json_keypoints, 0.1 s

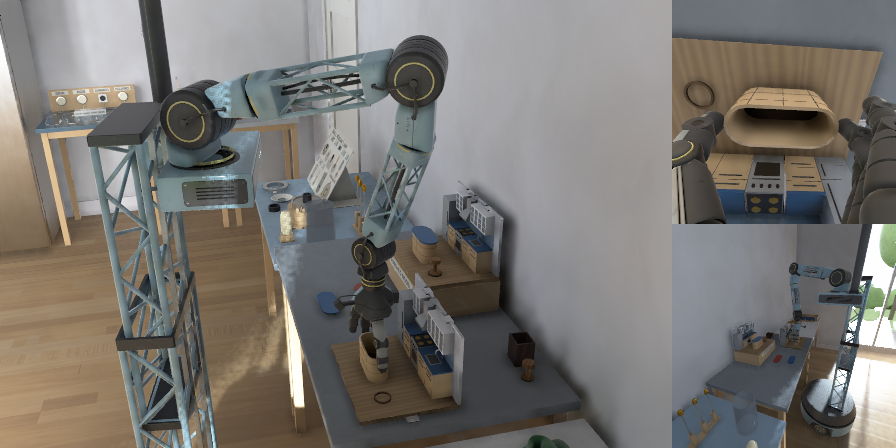R 440 -40 82, -2 1 -100, -17 99 2, 133, tips 0 -82 176, 30 96 176, 0 74 178, -30 102 173. Base. Camera 301 -1463 1046, 3 92 -40, 100 -5 -3
{"arm": {"points": [441.7, -41.3, 201.8, 452.5, -115.0, 80.6, 427.2, 35.6, 83.0], "thumb": [0.0, -81.7, 176.0], "index": [30.3, 96.4, 176.0], "middle": [0.0, 74.4, 178.2], "ring": [-30.3, 102.2, 173.4]}, "base": [0.0, 0.0, 0.000]}

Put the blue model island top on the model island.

{"arm": {"points": [441.7, -41.3, 201.8, 453.7, -122.3, 80.6, 426.0, 42.9, 83.2], "thumb": [0.0, -88.2, 175.8], "index": [30.3, 113.3, 166.0], "middle": [0.0, 83.1, 178.1], "ring": [-30.3, 116.2, 164.4]}}
